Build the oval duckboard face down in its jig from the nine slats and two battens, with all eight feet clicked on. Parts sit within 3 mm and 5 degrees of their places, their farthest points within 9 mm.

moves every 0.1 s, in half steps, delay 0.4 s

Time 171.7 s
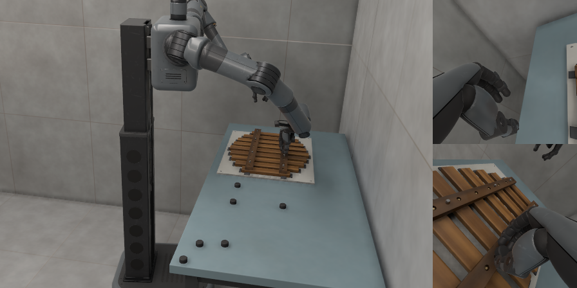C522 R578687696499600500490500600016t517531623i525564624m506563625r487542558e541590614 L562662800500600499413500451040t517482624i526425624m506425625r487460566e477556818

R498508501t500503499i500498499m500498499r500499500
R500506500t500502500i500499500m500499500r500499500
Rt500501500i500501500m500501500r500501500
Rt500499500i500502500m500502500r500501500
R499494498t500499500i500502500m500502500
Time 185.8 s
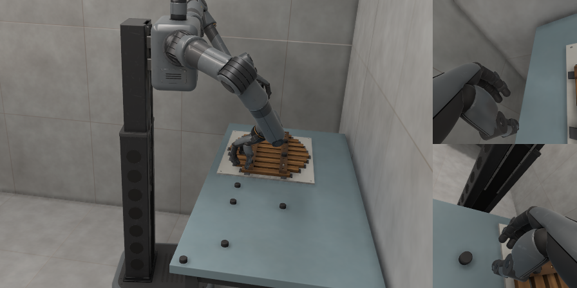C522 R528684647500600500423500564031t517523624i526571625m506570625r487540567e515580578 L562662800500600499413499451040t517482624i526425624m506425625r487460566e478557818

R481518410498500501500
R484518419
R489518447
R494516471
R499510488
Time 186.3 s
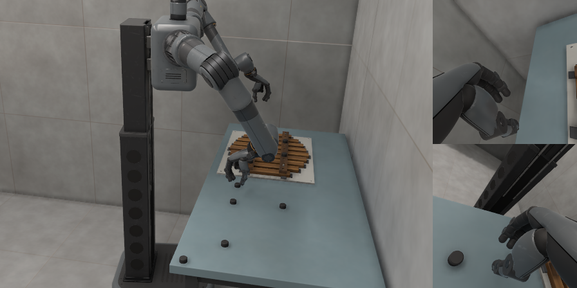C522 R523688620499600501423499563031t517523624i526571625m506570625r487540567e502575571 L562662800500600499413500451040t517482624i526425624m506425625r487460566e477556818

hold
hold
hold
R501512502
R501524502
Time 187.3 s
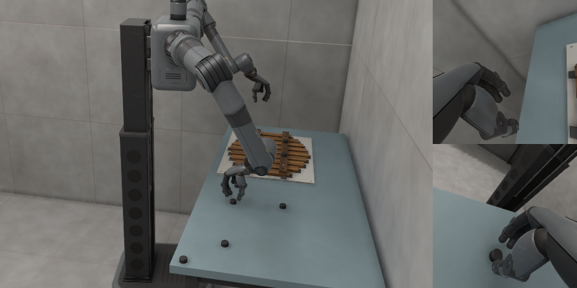C522 R520695608499600500423499564031t517523624i526571625m506570625r487540567e499577570 L562662800500600499413500451040t517482624i526425624m506425625r487460566e477556818

Rt500501500i500499500m500499500
Rt500506498i500498499m500497499r500500499
R500500500t501511497i500495499m500495498r500500497
R500488500t501512497i500494499m500494498
R501472502t501511497m500494498r500500497
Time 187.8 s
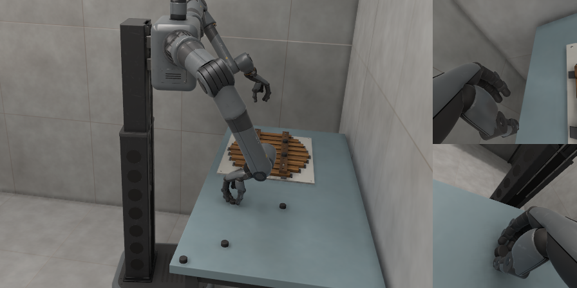C522 R520700608499600500423499564019t517529624i525565625m506564625r487540567e501580570 L562662800500600499413500451040t517482624i526425624m506425625r487460566e478556818

R502456514i500494498r500500497
R507448533500502500500t501509497i500495498m500495498
R515458562500504500500t500508498r500500497e516484504
R523474589501506502500t500507498i500496499m500496498r500500497e537500515
R524482601501506502500
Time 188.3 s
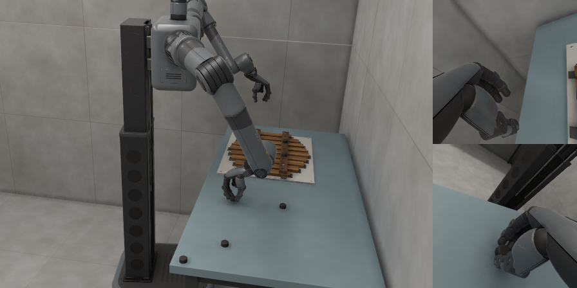C522 R520696608499600500423499564016t517532623i525564625m506563624r487541563e500578570 L562662800500600499413500451040t517482624i526425624m506425625r487460566e478556818

R524484601500506500500t501508498r500501497
R523484599
R522484602502506499500
R522484602502506499500r500501499
R524484601500506500500
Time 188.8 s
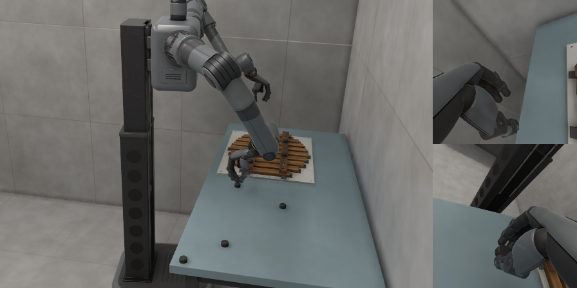C522 R525687629499600500426499567016t517531623i525564624m506563624r487541559e505576572 L562662800500600499413500451040t517482624i526425624m506425625r487460566e477557818

R524486601500506500500
R524486601502506499500 L500500500
R524486601502506499500
R524486601500506500500e553512562
R523486599500506500500e549508565
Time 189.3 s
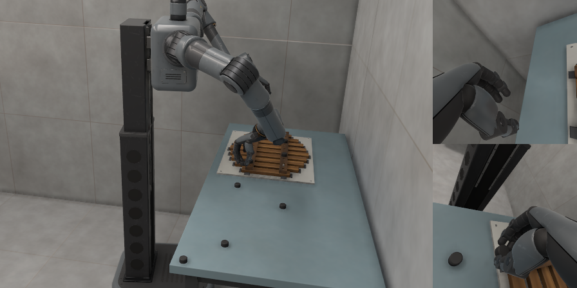C522 R531683657499600499429500571016t517531623i525564624m506563624r486542557e519581581 L562662800500600500413500451040t517482624i526425624m506425625r487460566e477557818

R522488602502506499500e547508572
R524488601501506498500e541510574
R524488601501506498500
R524490601502506499500
R523490599500506500500
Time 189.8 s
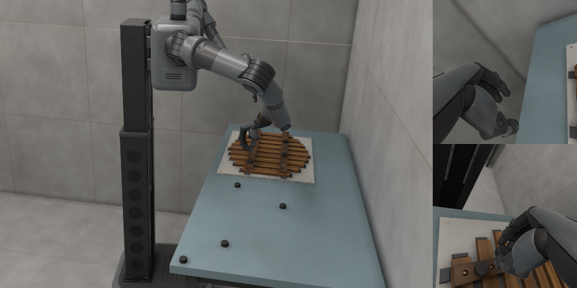C522 R538679684498600499433500574016t517531623i525564624m506563624r486542557e534585597 L562662800500600499413500451040t517482624i526425624m506425625r487460566e477556818

R522488602500506500500
R522492602502506499500
R524500601501506498500
R523512597501506498500
R519532582
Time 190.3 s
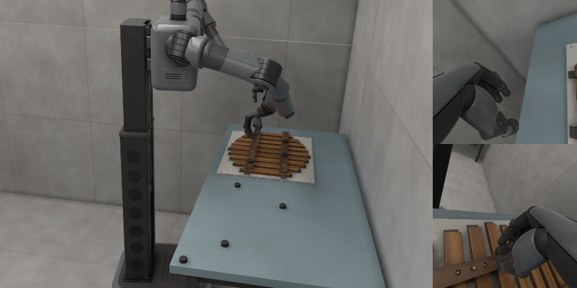C522 R544677712499600499437500578016t517531623i525564624m506563624r486542557e543588619 L562662800500600500413500451040t517482624i526425624m506425625r487460566e477556818

R515550560502504499500
R509548531
R503534510
R502518499
hold
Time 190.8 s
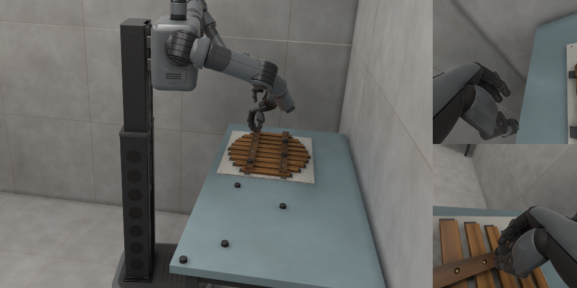C522 R550681738499600499441500581016t517531623i525564624m506563624r486542557e544594644 L562662800500600499413500451040t517482624i526425624m506425625r487460566e477556818

hold
hold
hold
hold
R499500498
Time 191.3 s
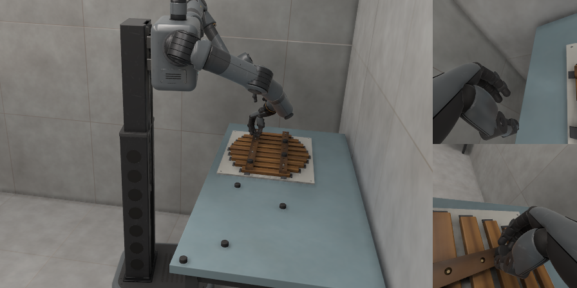C522 R551687741499600500442500581016t517531623i525564624m506563624r486542557e540601650 L562662800500600499413500451040t517482624i526425624m506425625r487460566e477556818

hold
R499500498
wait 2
R500504500
R502508499
R499510498
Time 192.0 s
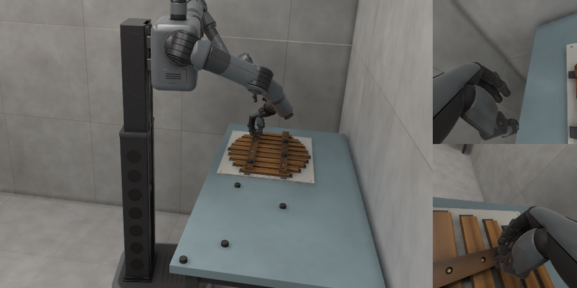C522 R551687740500600500442500581016t517531623i525564624m506563624r486542557e540601650 L562662800500600499413500451040t517482624i526425624m506425625r487460566e477556818

R499510498
R500510500
R500508500t500506498m500497499
R500506500t500502500i500499500m500499500
Rt500499500i500501500m500501500
Rt500499500i500502500m500501500
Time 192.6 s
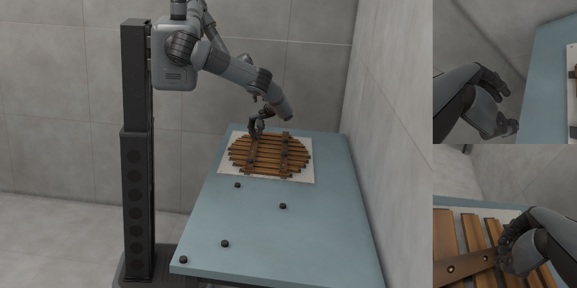C522 R551689740499600500442500581016t517531623i525564624m506563624r486542557e540602650 L562662800500600499413500451040t517482624i526425624m506425625r487460566e477556818

R500494500t500498500i500502500m500502500
R500484500t500498500i500503500m500503500
R498476501t500495500i500504500m500505500r500499502
R493482510t500495500r500499505
R487490522r500498506
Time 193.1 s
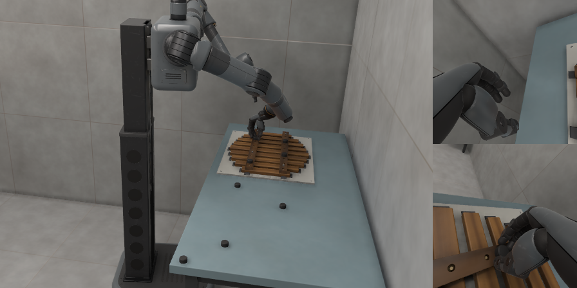C522 R551690740499600500442500581019t517529623i525565624m506564624r486542557e539603651 L562662800500600499413500451040t517482624i526425624m506425625r487460566e477556818

R481496528r500499506
R482500526t500499500m500501500r500499505
R490508515r500500504
R497516505
R499520498
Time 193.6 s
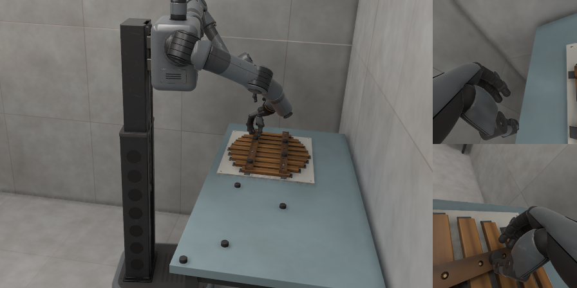C522 R550686743500600500442500581029t517524623i526570624m506570624r487541561e540600652 L562662800500600499413500451040t517482624i526425624m506425625r487460566e477556818

R501524496
R499526498
R499524498
Rt500499501
hold
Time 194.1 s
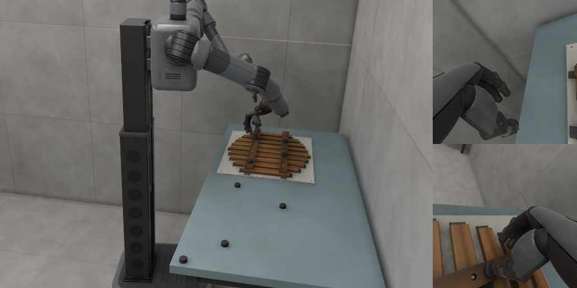C522 R547687746500600500442500581030t517524623i526570624m506570624r487540566e539601655 L562662800500600499413500451040t517482624i526425624m506425625r487460566e477556818

R499520496 L504502499t500497500i500502500m500503500
R499510496 L507500488500506500500t500495500i500504500m500505500
R502494491502500501500t501498502 L513498472500516500500m500504500
R510472468502506501500 L522500446500530500500i500501500m500501499
R517452441502512501500 L530502421500544500500t501492499i500503500m500504499r500500498
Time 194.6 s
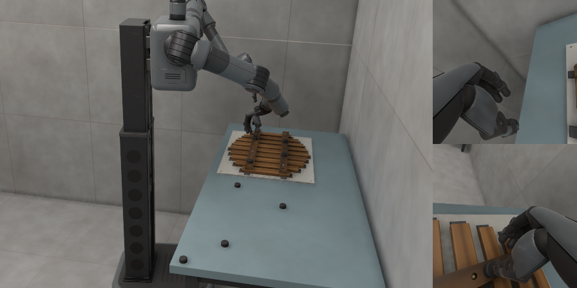C522 R547688746500600499442501581030t517524623i526570624m506571624r487540566e539601656 L562662800500600500413500451040t517482624i526425624m506425625r487460566e478557818

R522460415502518501500t500501499 L533504404500552500500t500499500i500499500m500501500r500500501
R525476397502524499500 L536506397500556500500t500496499i500502500m500503500r500500499
R526486391502526499500 L535508393499558498500t500503500i500500501m500498500r500500501
R521490395501526502500 L529508396499556498500i500501500m500498500e548534495
R519492395501528502500 L522510399498556501500e555528489
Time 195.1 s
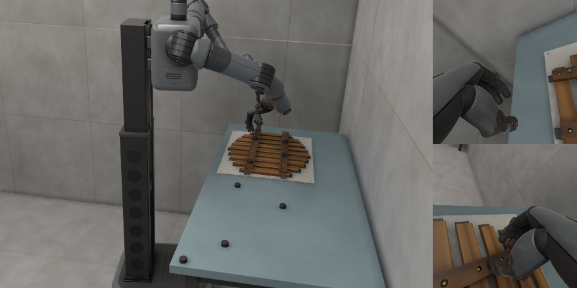C522 R549682740500600499445501584032t517522625i526570624m506571624r487540566e543596646 L566662789500600499404500471031t517476624i526429624m506430624r487460566e480560819

R516490394500530500500 L519510397498556501500
R512490393500532500500 L514510394499554498500
R509490392500532500500 L510510393499554498500
R506492388499534502500 L505512393500554500500
R504490389499536502500 L499514392500554500500e576508460
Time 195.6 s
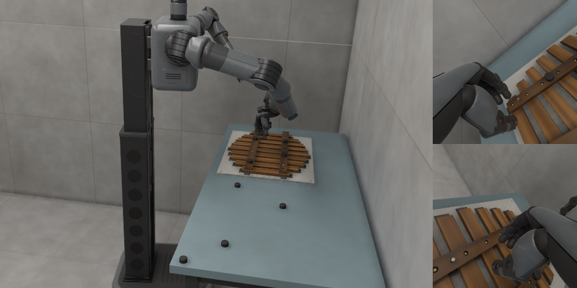C522 R555678711500600501468500595031t517523623i526570624m506571624r487540566e542587616 L575665760500600500403500524030t517476623i526430624m506429624r487460566e493570818

R501490390500538500500 L493514394500552500500e580504451
R495492391500540500500 L489514395500550500500e576500446
R490492391500542500500 L481514393500548500500e576496437
R488490391500544500500 L477514394499548498500e574490430
R485492392498546501500 L470516398498546499500e568486425
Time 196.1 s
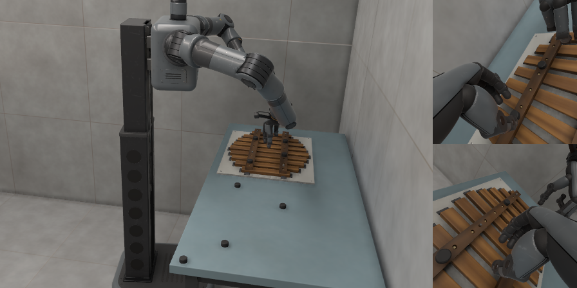C522 R558675685500600500496500600031t517523623i526570624m506571624r487540566e530578591 L577668734500600499424500565030t517476623i526430624m506429624r487460566e512576810

R482492391498546501500 L466516399498544501500
R477490394500548500500 L461516403500540500500
R472492393501550502500 L457516404500538500500
R471492404500546500500 L455514413500534500500
R471494417500542500500 L458512424500528500500
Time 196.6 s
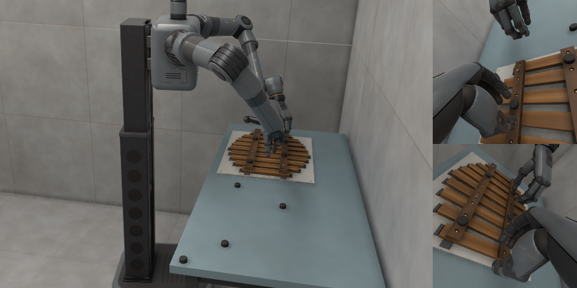C522 R556672652501600500541500591031t517523623i526570624m506571624r487540566e508569573 L572672702500600499466501594030t517476623i526430624m506429624r487460566e533574792

R473496426500540500500 L460512437500524500500
R478496442500532500500 L466510451500518500500
R479496454500526500500 L472508460498514501500
R480496458500524500500 L473508464498514501500
R479496454500524500500 L472508460500514500500
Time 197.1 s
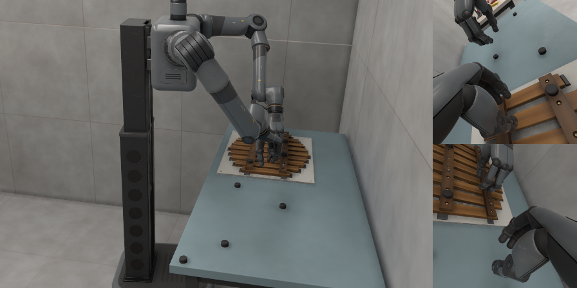C522 R549670625500600501576499565031t517523623i526570624m506571624r487540566e483561567 L560677677500600500500500600030t517476623i526430624m506429624r487460566e546570766

R467496434502536499500 L455512444500518500500
R453494413502550499500e472446518 L440516427499524498500
R444492403501560498500 L428518420499526498500
R431494393500570500500 L426518421500524500500
R430492397500570500500 L429522432500520500500
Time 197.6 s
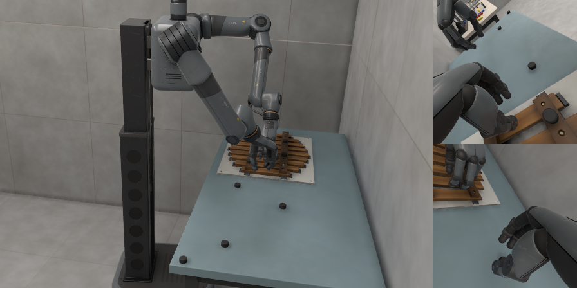C522 R543668612500600500591500542031t517523623i526570624m506571624r487540566e473555567 L552679665499600499515501599030t517476623i526430624m506429624r487460566e548568750

R434492411500564500500 L436526443498516501500
R433494417500562500500 L458528460498512501500
R429494418500564500500 L480526481
R426494421500564500500 L494516493
R424494421500566500500e483482515
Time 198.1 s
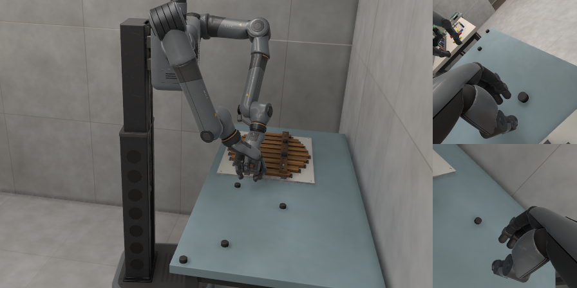C522 R529667587501600501599500488031t517523623i526570624m506571624r487540566e466541573 L533685644500600500536500593030t517476623i526430624m506429624r487460566e545570725

R420494423500566500500e471488514
R419494427500564500500e466494513
R416496428500566500500e474494511 L500500500
R414496430501566502500e484494509
R416496436501566502500e491494507
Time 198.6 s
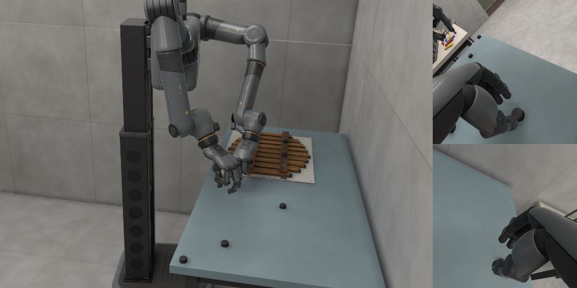C522 R509665564501600501574500433031t517523623i526570624m506571624r487540566e461534578 L527690639499600499541501591030t517476623i526430624m506429624r487460566e542575718

R416496438498566501500e495496505
R417496440498562501500e497498503
R422496445500556500500
R441498460501542502500
R463500477501528502500
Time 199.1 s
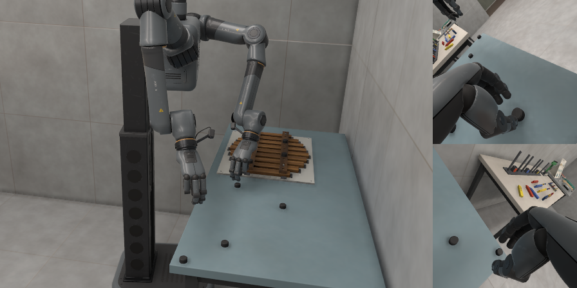C522 R487664544501600501520501402031t517523623i526570624m506571624r487540566e455532581 L527690639499600499541501591030t517476623i526430624m506429624r487460566e542575718

R485502492
R498500499500504500500
hold
hold
hold
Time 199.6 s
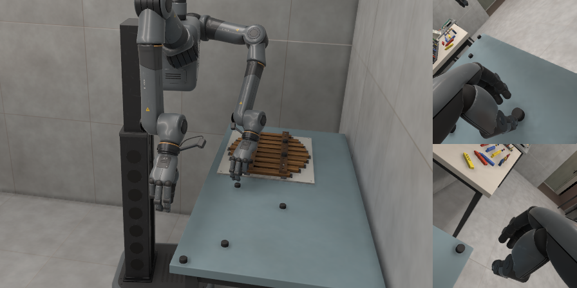C522 R469663532501600500475501403031t517523623i526570624m506571624r487540566e455531581 L527690639499600499541501591030t517476623i526430624m506429624r487460566e542575718

hold
hold
R501500502
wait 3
L499516502500502500500
L499530502502502499500
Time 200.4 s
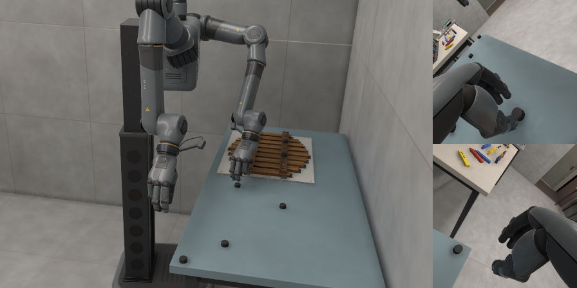C522 R468663532500600500473501404031t517523623i526570624m506571624r487540566e456532581 L527690639499600499541501591030t517476623i526430624m506429624r487460566e542575718

L498532501e495530497
L500528500t500498500i500502500m500502500e500536506
L499524502t500496500i500504500m500504500e499528502
L499516502e498516501
Lt500497500i500504500m500504500e501510502
L500502500t500497500i500504500m500504500
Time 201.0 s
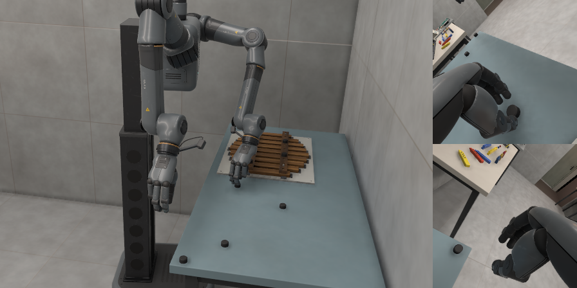C522 R468663532501600501473501404031t517523623i526570624m506571624r487540566e456531581 L527695639500600500542500591030t517476623i526430624m506429624r487460566e541578716

Lm500504500
L500498500t500497500
L500486500t500494498i500503499m500502499r500500499
L500470500t501486496i500506498m500506498r500500497
L502446501t501483495i499508498m500507497
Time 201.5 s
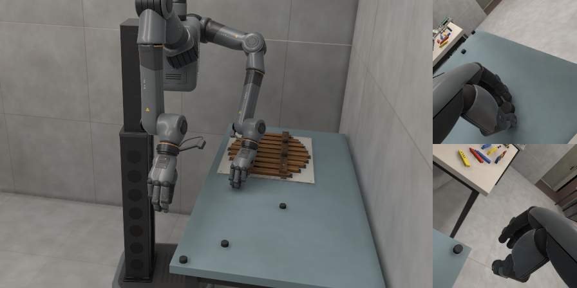C522 R468663532500600500473501404031t517523623i526570624m506571624r487540566e456532582 L527699639500600500542500591021t517472623i525435624m506434624r487460566e541582717

L512432507t501486496r500500497
L544448523m500508497r500500497e502432499
L578474541t501488497r500500497
L591488551t501489497i500506498m500507498r500500497
L592492555t501490497m500506498r500500497e508486521
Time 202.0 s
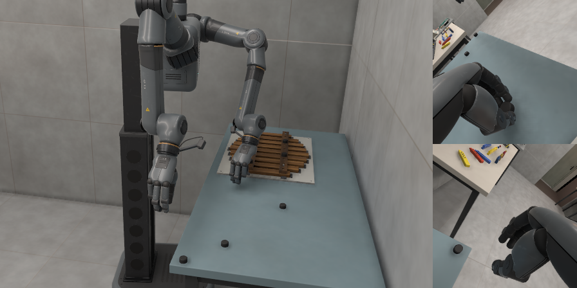C522 R468663532500600500473501404031t517523623i526570624m506571624r487540566e456532582 L527692639500600500542500591015t517468623i525437624m506436624r487460564e542577718

L589492558t501491498i500504499m500505499e518506543
L586494563t501492498m500504498r500499498e518510549
L581492569t501493498r500499498e516510551
L576492570i500503499m500504498e517516560
L574492573t500494499m500503499r500499499e514518565
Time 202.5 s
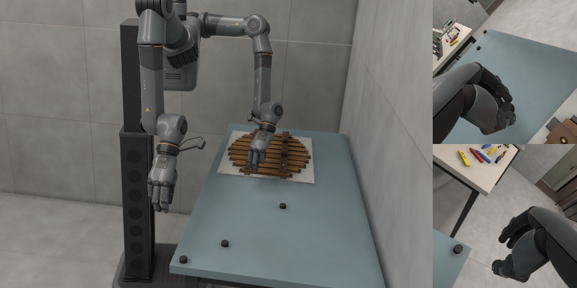C522 R468663532501600501473501404031t517523623i526570624m506571624r487540566e456532581 L546684650500600500542500591015t517469623i525438624m506437624r487460560e543564720

L572494580e510518566
L564492582t500493498r500498499e509520568
L561490587e505522569
L554492591e500524568
L549494592e496526568
